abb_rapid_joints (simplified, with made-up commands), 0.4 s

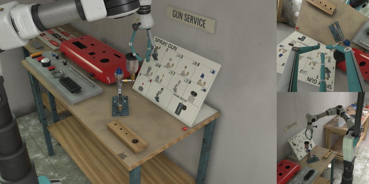R joints 112 43 -114 103 101 -78 -30, 598 -217 267, 4 -2 -100, 6 100 -2, 26, tips 0 -20 199, 17 9 199, -17 10 199. Torso joints 472. Base. Camera -129 -1076 814, 53 65 -54, 78 -63 0
MoveAbsJ [112.1,42.6,-114.2,103.4,101.1,-78.0,-29.9], v10, fine, tool0;
g_MoveTo 26.5;
Set_thumb [0.0,-19.9,199.1];
Set_index [16.7,9.5,199.0];
Set_middle [-17.2,9.7,199.2];
Set_torso [472.2];
Set_base [0.0,0.0,0.0];

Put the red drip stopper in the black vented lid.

MoveAbsJ [109.9,50.6,-122.7,103.7,90.7,-71.6,23.4], v300, fine, tool0;
g_MoveTo 26.8;
Set_thumb [0.0,-19.3,199.1];
Set_index [16.2,9.6,199.2];
Set_middle [-17.2,10.3,199.2];
Set_torso [471.4];
Set_base [-0.1,0.1,0.0];
